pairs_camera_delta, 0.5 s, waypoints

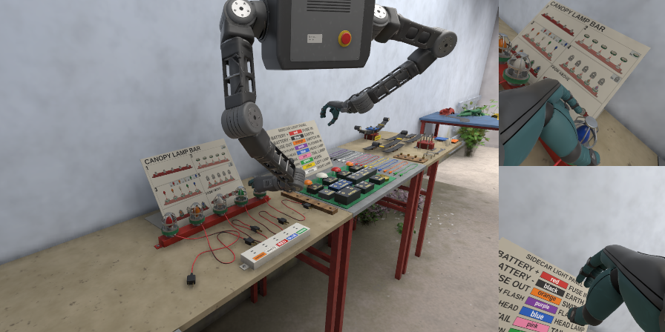R 382 -230 1457, -25 61 75, -40 -77 50, 42, tips 15 18 124, 24 75 126, 6 75 125, -10 40 66. L 45 79 1295, -13 19 97, 99 -6 14, 46, tips 15 -5 125, 15 -88 125, 6 -44 74, -10 -40 66. Base. Camera 588, -2 -95 -32

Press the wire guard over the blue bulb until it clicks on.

R: position x=+1 y=+0 z=+1 rotation rx=+0.0 ry=+0.0 rz=+0.0 grip=-1 thumb thumb_x=+0 thumb_y=+0 thumb_z=+0 ring ring_x=+0 ring_y=+1 ring_z=-1 | L: position x=-11 y=-35 z=-6 rotation rx=-35.2 ry=+3.7 rz=-4.2 grip=-1 thumb thumb_x=+0 thumb_y=+0 thumb_z=+0 index index_x=+0 index_y=+0 index_z=+0 middle middle_x=+0 middle_y=+0 middle_z=+0 ring ring_x=+0 ring_y=+0 ring_z=+0 | base forward=+0 left=+0 turn_left=+0.0
